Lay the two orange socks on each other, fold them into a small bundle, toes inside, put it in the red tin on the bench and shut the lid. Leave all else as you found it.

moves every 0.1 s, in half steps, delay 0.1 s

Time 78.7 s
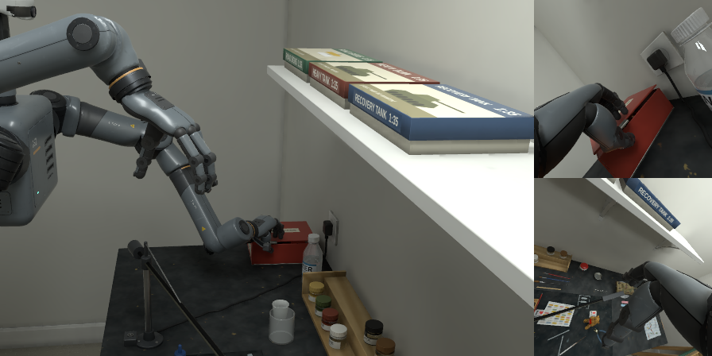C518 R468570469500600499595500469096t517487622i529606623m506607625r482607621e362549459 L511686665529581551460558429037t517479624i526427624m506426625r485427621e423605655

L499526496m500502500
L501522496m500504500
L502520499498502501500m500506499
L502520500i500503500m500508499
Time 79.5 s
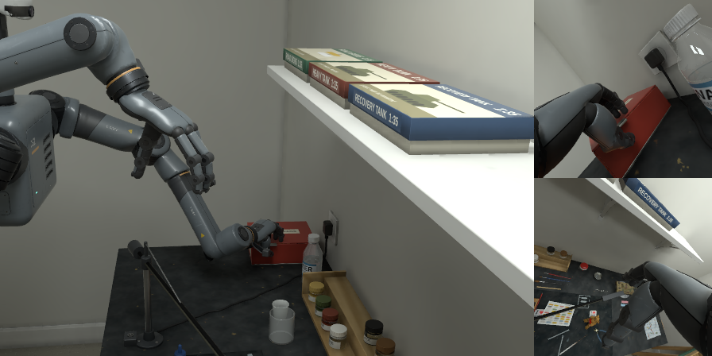C518 R467569469500600499595500469096t517487622i529606623m506607625r482607621e362549459 L510688665530580552461560431040t517479624i526425625m506422625r485427621e422608653

L505474470t500505500e511474496
L502472449t500502500i500498500m500498500r500498500
L478454445t500506500i501494500m500490501r500495500
L452436458t500510500i501489500m500485501r499490500
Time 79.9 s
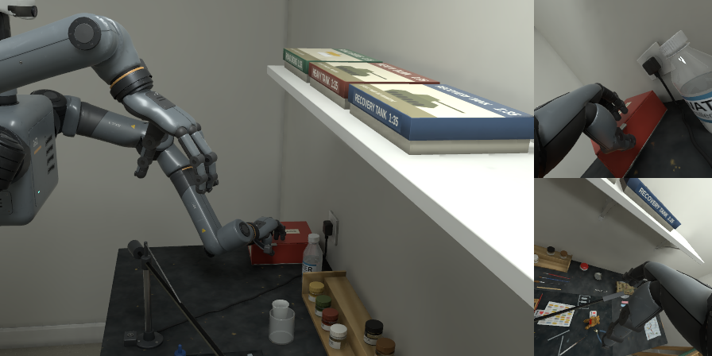C518 R468570469500600499595500469096t517487622i529606623m506607625r482607621e361549459 L511684658530581550459559430040t517483624i526425625m506429624r485423621e424604652

L439420471t500513500i501486500m500484500r499487500e498432551
L433418478m500489500e495428546
L431418480
L433420480m500498500
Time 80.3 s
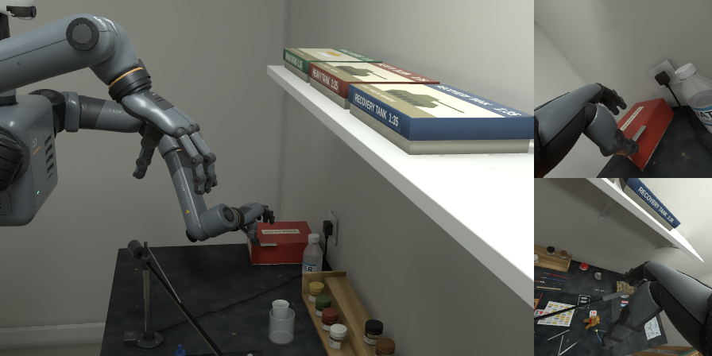C518 R468570469500600499595500469096t517487622i529606623m506607625r482607621e361549459 L499668651530581550459558430066t517494624i527411625m506412625r484411621e424590661

L444434483
L460452488
L479476495
hold
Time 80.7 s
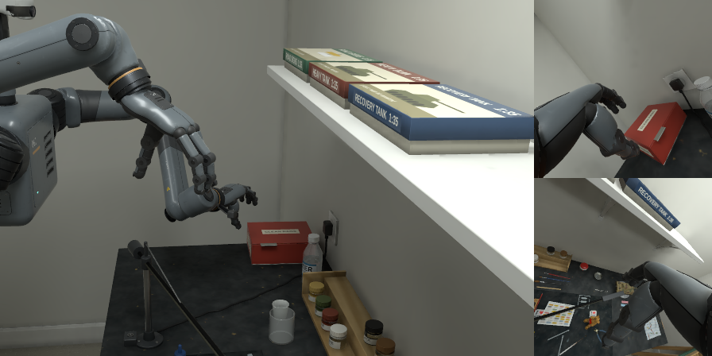C518 R467570469500600499595500469096t517487622i529606623m506607625r482607621e362549459 L488655647530581550459558430070t517496624i527410625m506410625r484410621e421582669

L500500502
hold
hold
hold
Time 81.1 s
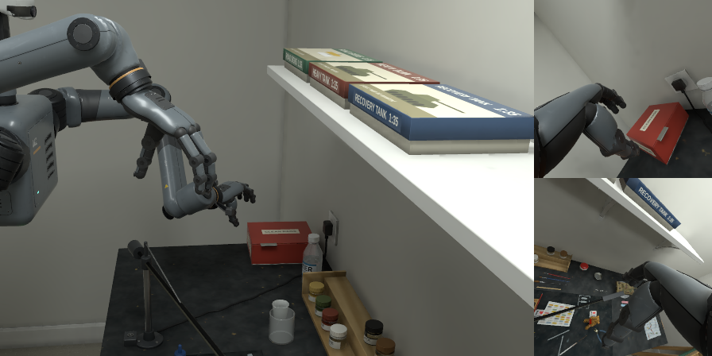C518 R468570469500600499595500469096t517487622i529606623m506607625r482607621e361549459 L486653647529581550459558430070t517496624i527410625m506410625r484410621e420581669

hold
hold
hold
hold
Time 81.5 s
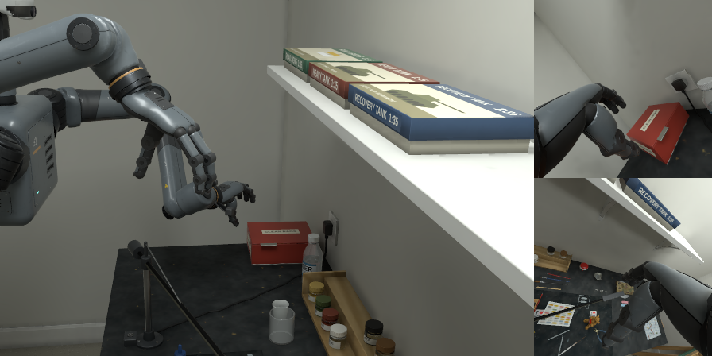C518 R468570469500600499595500469096t517487622i529606623m506607625r482607621e361549459 L486653647529581550459558430070t517496624i527410625m506410625r484410621e420581669

hold
hold
hold
hold
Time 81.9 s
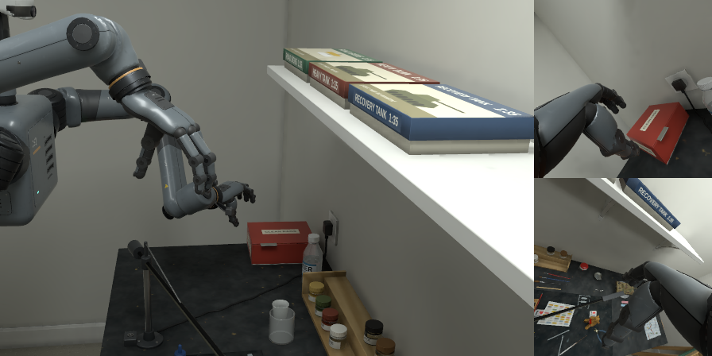C518 R468570469500600499595500469096t517487622i529606623m506607625r482607621e361549459 L486653647529581550459558430070t517496624i527410625m506410625r484410621e420581669

done
